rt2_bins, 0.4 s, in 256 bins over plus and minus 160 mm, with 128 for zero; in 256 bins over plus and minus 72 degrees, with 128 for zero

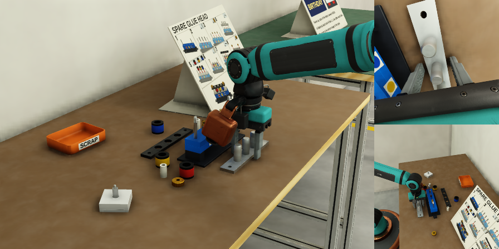R 432 -266 15, 0 0 -100, -97 24 0, 52. Camera 205 878 573, 29 -87 -39, -95 -31 -1

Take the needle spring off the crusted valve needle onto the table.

0 128 128 152 128 128 128 135
